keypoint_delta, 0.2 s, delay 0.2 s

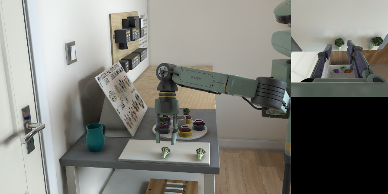R 60 477 1152, -6 97 -25, 97 0 -22, 45. Base. Camera 545, -1 26 96, 100 3 0

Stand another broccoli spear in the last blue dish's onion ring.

R500517498499500500499500499
